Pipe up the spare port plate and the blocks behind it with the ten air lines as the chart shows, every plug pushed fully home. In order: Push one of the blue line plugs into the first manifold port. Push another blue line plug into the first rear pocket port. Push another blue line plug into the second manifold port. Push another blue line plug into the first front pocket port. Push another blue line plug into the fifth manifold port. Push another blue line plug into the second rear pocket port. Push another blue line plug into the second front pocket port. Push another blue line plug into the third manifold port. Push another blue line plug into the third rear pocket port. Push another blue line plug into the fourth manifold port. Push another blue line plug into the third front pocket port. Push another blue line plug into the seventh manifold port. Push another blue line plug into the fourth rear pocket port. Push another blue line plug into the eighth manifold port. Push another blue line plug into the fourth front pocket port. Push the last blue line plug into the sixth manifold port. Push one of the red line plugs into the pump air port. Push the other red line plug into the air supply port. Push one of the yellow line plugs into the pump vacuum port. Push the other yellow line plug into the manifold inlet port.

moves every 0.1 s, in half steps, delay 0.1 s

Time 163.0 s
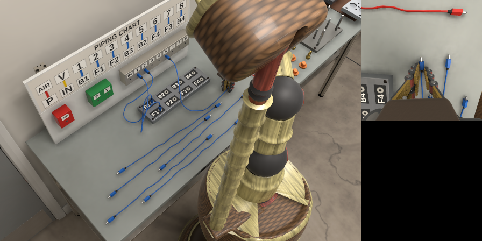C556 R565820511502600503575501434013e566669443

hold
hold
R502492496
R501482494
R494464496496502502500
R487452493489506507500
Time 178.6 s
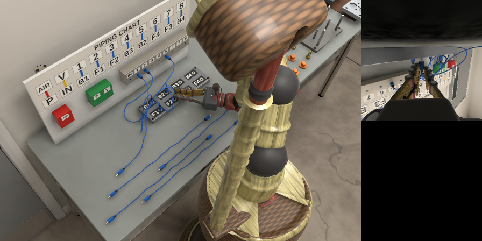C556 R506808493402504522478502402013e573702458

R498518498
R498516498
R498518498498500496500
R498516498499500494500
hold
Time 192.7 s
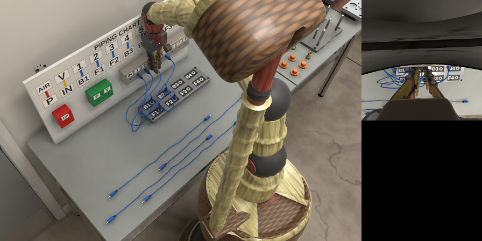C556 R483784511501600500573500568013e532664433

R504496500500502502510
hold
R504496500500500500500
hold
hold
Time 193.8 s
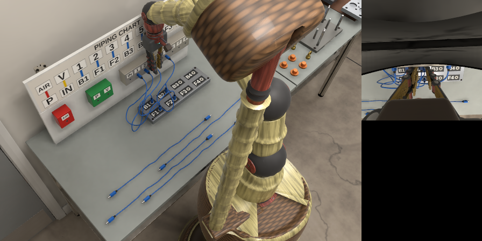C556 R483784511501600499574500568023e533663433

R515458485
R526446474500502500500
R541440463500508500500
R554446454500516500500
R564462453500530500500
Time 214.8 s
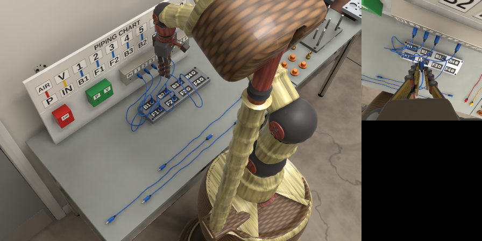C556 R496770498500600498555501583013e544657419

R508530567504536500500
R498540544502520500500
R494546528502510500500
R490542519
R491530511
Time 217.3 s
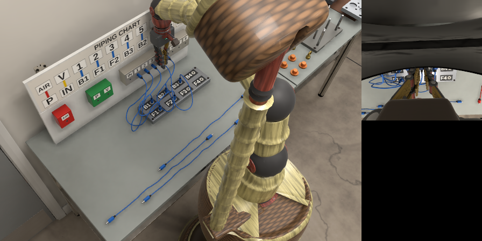C556 R491784518501600499573500568013e536670436

hold
hold
R504496498500500500510
hold
Re502518500
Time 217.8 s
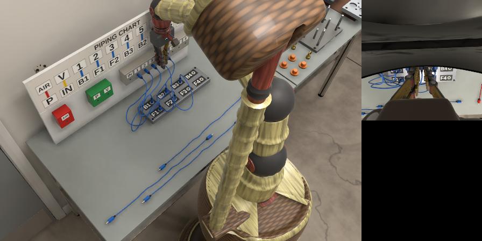C556 R491784518501600499573500568013e536669435

hold
hold
R502498498
R502494498
R504484496
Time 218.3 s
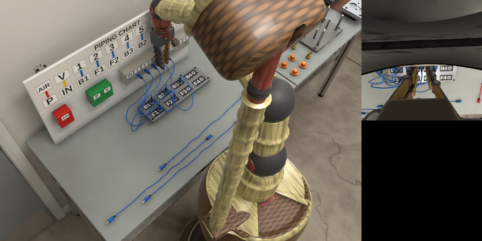C556 R491784518501600499573500568023e536670434

R511468491
R520452482
R533444467502504502500
R544444454500510500500
R551458444500522500500
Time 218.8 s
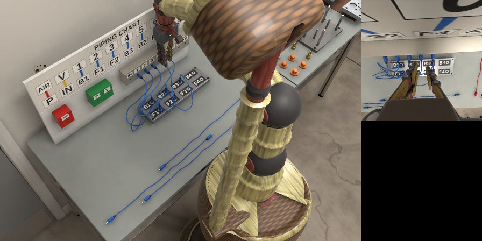C556 R495774512500600500575500566023e540664428

R553480438500538498500
R554506434500550498500
R552522434500560498500
R554530432500566498500
R554532430502568498500
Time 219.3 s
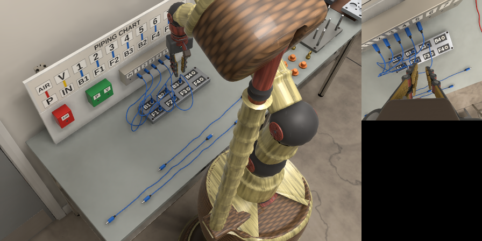C556 R510775494502600501597498524023e551655411

R552532430502568500500
R552532430502566500500
R552532430500566500500
R552532430502566500500
R552532432502566500500
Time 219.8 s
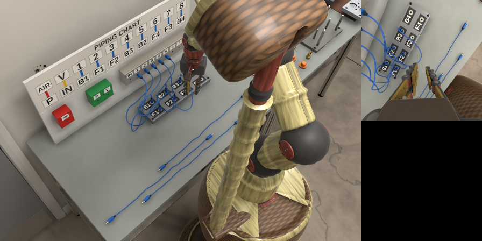C556 R522783477502600502595498468023e557653400

R552534432502562500500
R550538436502554500500
R547544440500542500500
R543548445500528500500
R538554451500514500500
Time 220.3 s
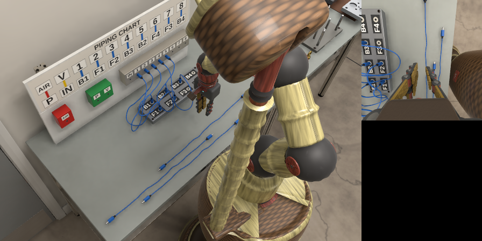C556 R534794459503600503569500428023e563653389

R534554457
R529550462
R523538470500500500500
R516526479
R509512489
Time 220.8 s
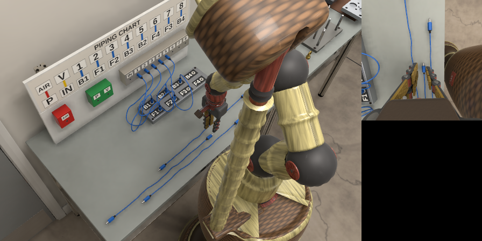C556 R541808449503600503566500425023e564656389

hold
R502498498
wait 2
R495506492
R485516483500498500500
R480526476
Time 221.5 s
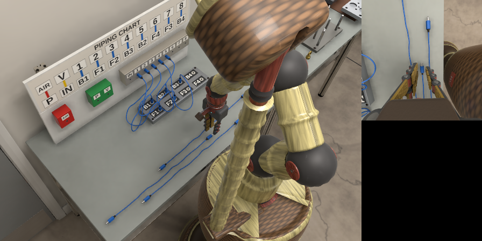C556 R541810448504600503566500425023e563657389

R478532478500496502500
R485532485
R495528494
R502520496
R504514498
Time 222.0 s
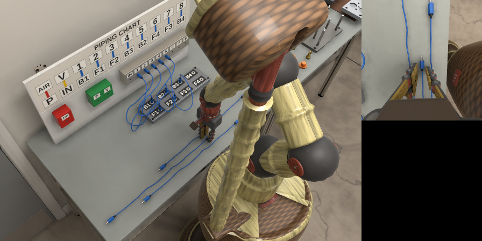C556 R536818444504600503568499426023e560661394

R502506500
hold
hold
R502502498500500498490
R502502498500500498490
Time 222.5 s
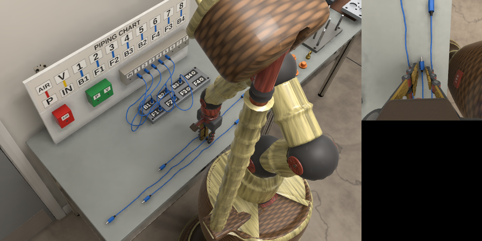C556 R536819444503600503568500426023e560661394

R504502498500500500490
hold
hold
R504502498498500498482
hold
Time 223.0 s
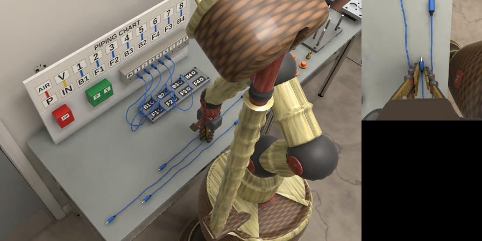C556 R536820444502600503568501426014e560661395

hold
hold
hold
hold
hold
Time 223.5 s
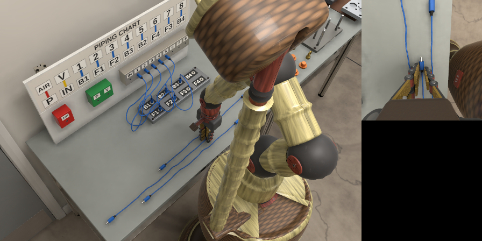C556 R536820444503600502568500426013e559661395

hold
hold
hold
hold
R504494496
R504484496
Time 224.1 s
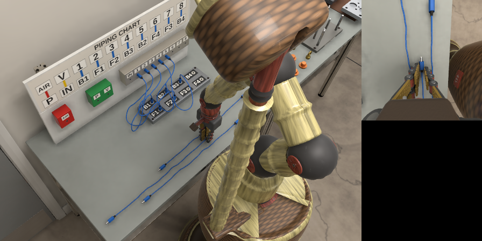C556 R536819444503600502568500426013e560661395

R502466504496504500500e511490485
R501454512490508501500e508488495
R502450526478516502500e500490524
R502450544467524507500
R501454558457530512500
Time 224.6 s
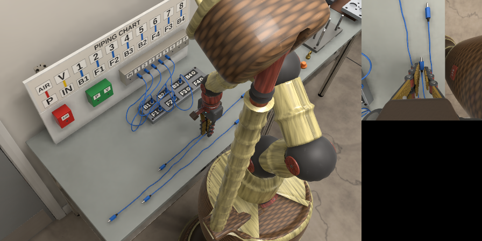C556 R536810448501600491561492421013e561658394

R502458566452534520500
R502460566451536528500
R503462564457536537500
R503464562464536543500
R501470562472538548500
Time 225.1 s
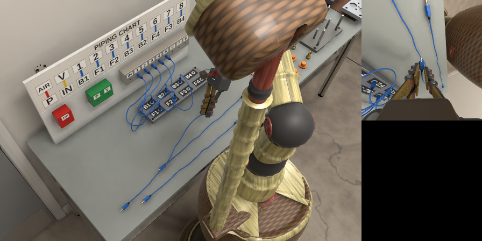C556 R536800465469585457540470413013e563664421

R499482564480538552500
R498492566487540555500
R498500568495542558500
R498506568503544556500
R499510564509544555500
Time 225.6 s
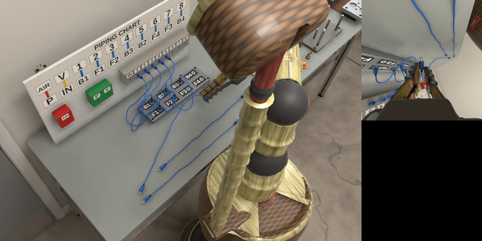C556 R536797483421551467523474406013e578678439

R499510562516546552500
R499510560522548548500
R495510558523546542500
R488510549521540534500
R477512538518532526500
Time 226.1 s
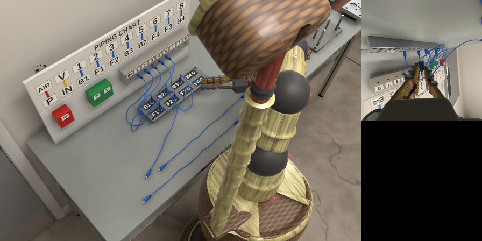C556 R536800500401514508491494401013e589696446

R464514527511522515500
R452516516505512506500
R451516510
R455514506
R468508503
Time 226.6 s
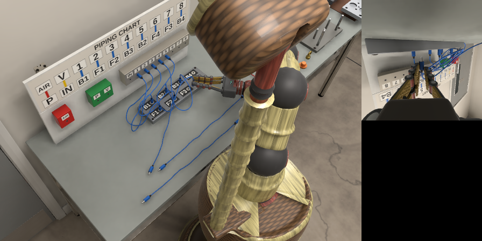C556 R526804507402503521479500402013e585706450

R480504500
Re493514493
hold
hold
hold
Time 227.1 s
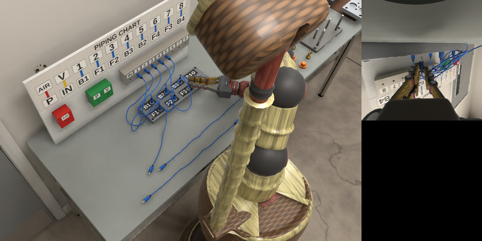C556 R522805508402504522478500402013e582707450

R498498498
hold
R496496496
R496496496
R496498496
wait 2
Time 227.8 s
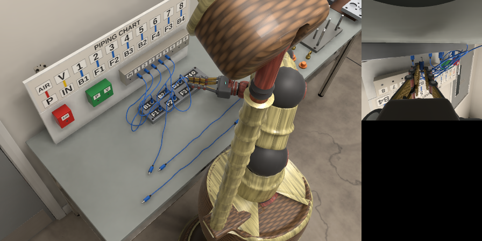C556 R522806507402504522478500402013e582707450

hold
R500500498502500500500
R500506498
R502510496502500500500
R502514496
R500514498502500500500
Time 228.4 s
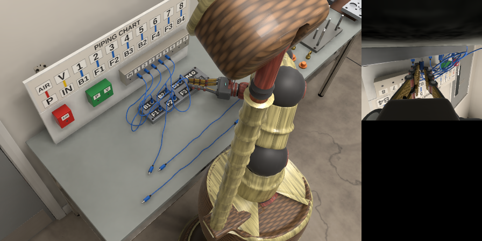C556 R522808507402503522479501402013e582709451

R498514498
R498516498
R498516498
R496516498498502496500e498512498
R496516498
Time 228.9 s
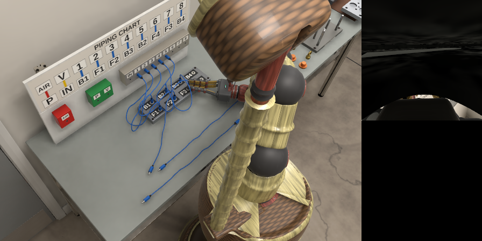C556 R522811507402502521479502402013e582714452

hold
hold
R498504498
R498498498500500498500
R498496498
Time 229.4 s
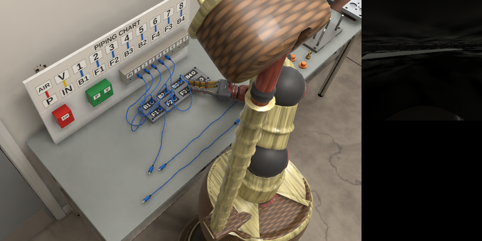C556 R522811507402503522478502402013e582714452

hold
hold
R498496496500500500510
hold
hold
hold
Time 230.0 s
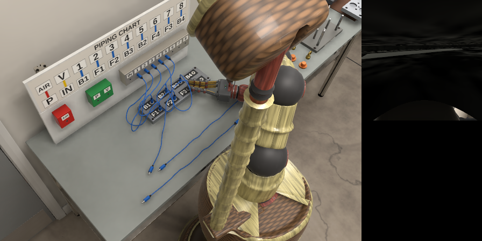C556 R522811507402503521479502402013e582713451

hold
R498496498
hold
hold
R504496496
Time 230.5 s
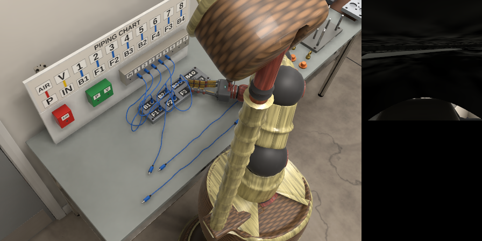C556 R522811507402503521479501402023e582713451

R510494495
R527486492
R545474488502500500500
R559456485506494497500
R568438482511484493500
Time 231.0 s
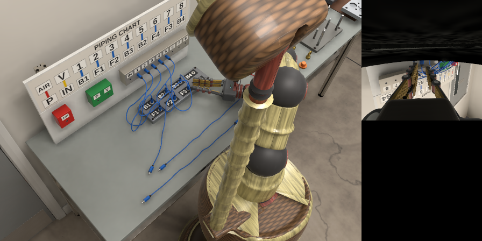C556 R529808506402503521479502402023e586711450

R564416483523470486500
R552398484536454481500
R535390485546442478500
R524390482552434476500
R508404473554430480500
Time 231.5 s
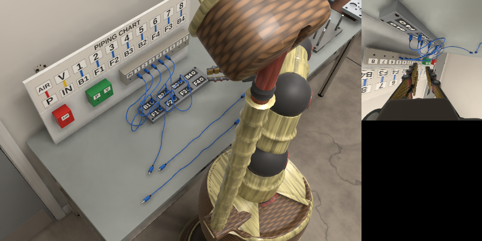C556 R544782501403520484523536409023e589690444

R492428457555428485500
R471456437555428491500
R453478420555426495500
R442494407554426499500
R438500402554424503500
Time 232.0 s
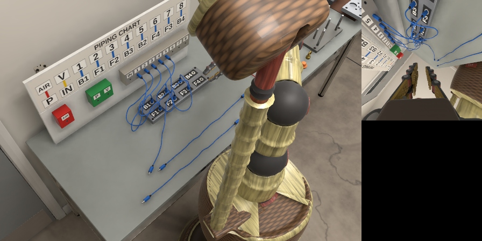C556 R537772487427545449567563460023e578680439

R438502402552422504500
R436502406549420508500
R436502406549420510500
R438502406547418514500
R437502408545418516500
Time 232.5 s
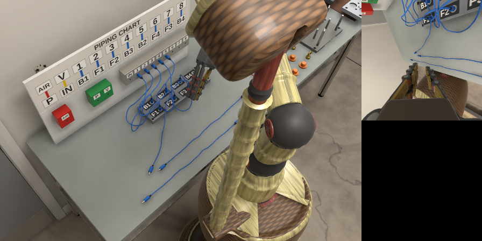C556 R518773460470572438558566548023e559667416

R439502411541418515500
R441502413539418517500
R441502415537420519500
R441500417534420521500
R443500417532418521500
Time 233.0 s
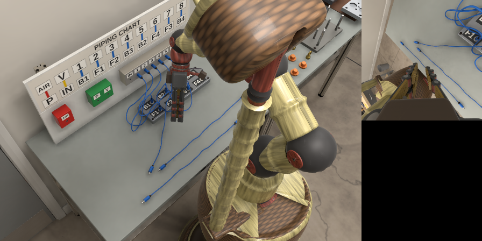C556 R503775439497589454502546589023e556662398

R443500417532418521500
R441500419530418521500
R441500419528416520500
R441502419527418518500
R448512425525426516500e516496479
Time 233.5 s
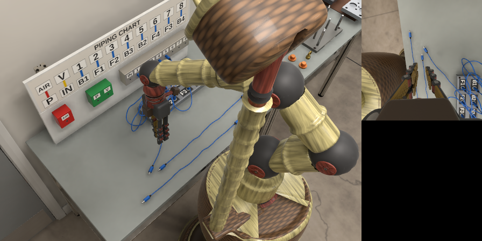C556 R487776418506599484431515571023e562660381

R457526438519438514500
R470544455513456511500
R482564472505476506500
R493576485502490504500
R497584494
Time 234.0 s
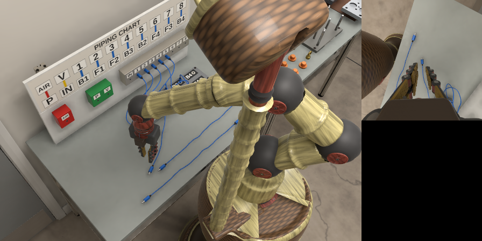C556 R477790406501600500407501537023e559662379

R500582496
R502574496
R502558496
R502538498
R502518500
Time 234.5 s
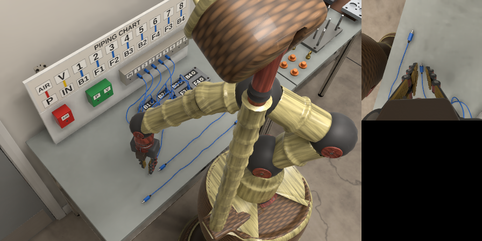C556 R477808405501600500407501537023e550668382

hold
R504500498
hold
hold
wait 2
R506496501
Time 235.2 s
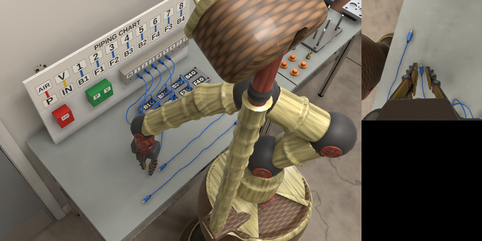C556 R477809405500600500407500537023e550668382

hold
R504496500
R502496500
hold
hold
R507504509
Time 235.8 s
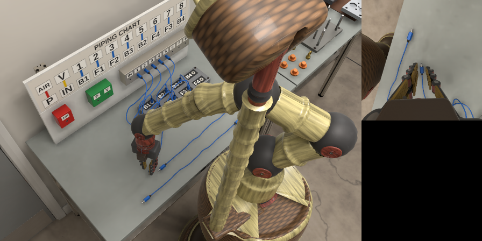C556 R477809405500600500407500537023e550668382

R512512519
R516524529500498502500
R515530535
R514532525
R507528513
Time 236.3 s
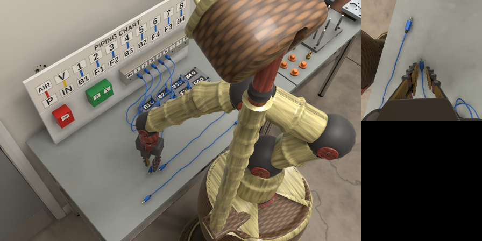C556 R480816412500600499407500536023e547671385

R504522502
R502514500
R504508498
R504502498
hold
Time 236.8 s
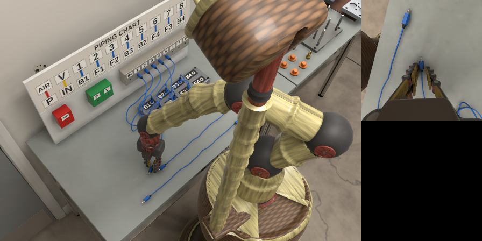C556 R480820413500600500407500536023e546673386

R504502498500500500478
hold
hold
hold
hold
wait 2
